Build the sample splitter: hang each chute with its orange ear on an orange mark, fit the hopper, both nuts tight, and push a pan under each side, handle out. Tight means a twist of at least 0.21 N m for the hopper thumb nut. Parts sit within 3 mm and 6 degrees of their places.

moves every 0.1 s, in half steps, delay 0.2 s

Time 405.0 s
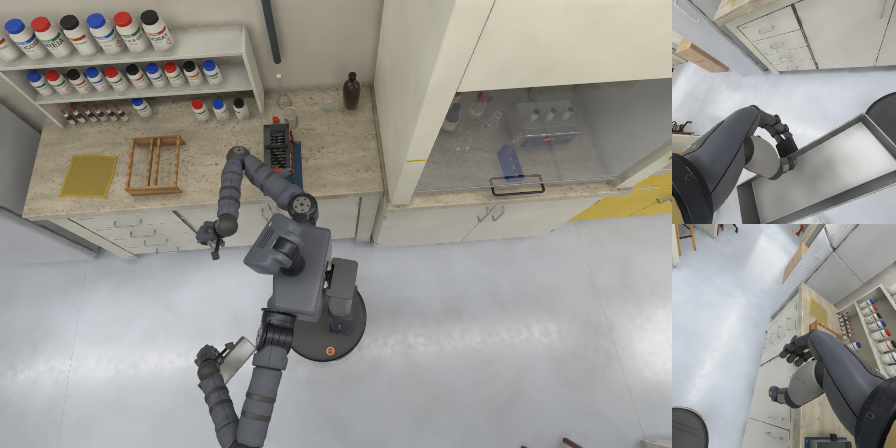C570 R383844356500600500401500517048t514515624i521579626m504578625r488579622l472581609e408814431 L383896254516598487575479437024t515474624i524435626m506435625r490457556l478458551e435811185

B536500500
B532500501
B528500501
B525500500
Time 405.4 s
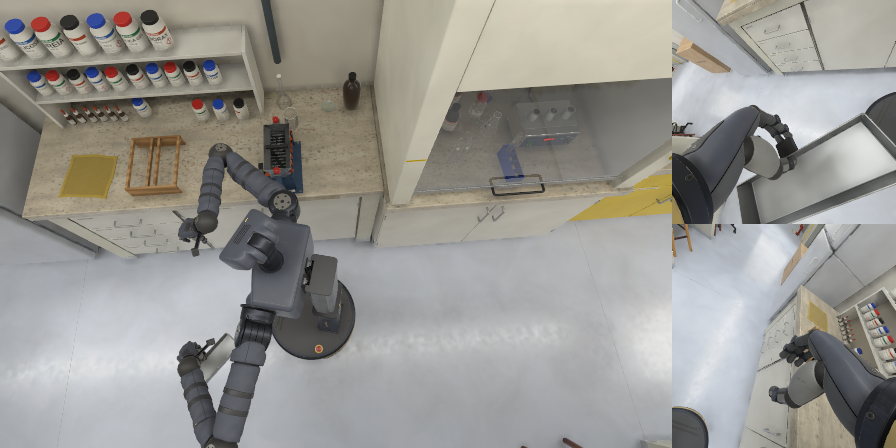C570 R364844359500600500401500517048t514515624i521579626m504578625r488579622l472581609e391814434 L364896258516598487575479437024t515474624i524435626m506435625r490457556l478458551e418811188

B521500500
B517500500
B512500500
B509500500
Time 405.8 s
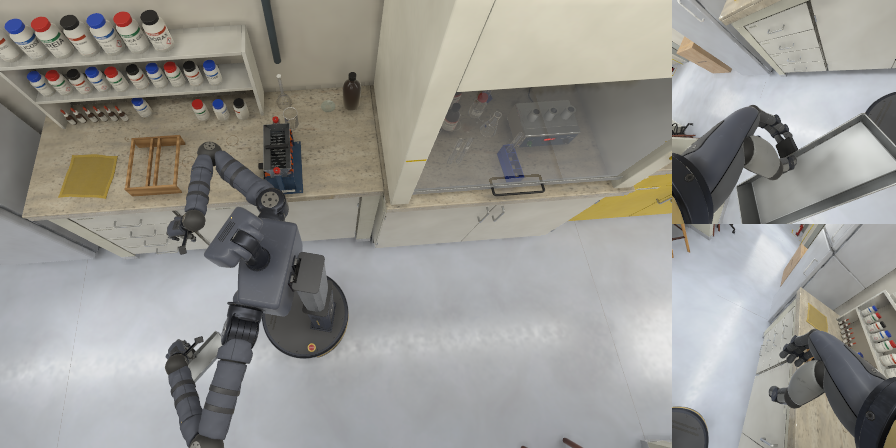C570 R354844361501600500401501517048t514515624i521579626m504578625r488579622l472581609e380814436 L354896259516598487575479437024t515474624i524435626m506435625r490457556l478458551e408811190

hold
hold
hold
hold
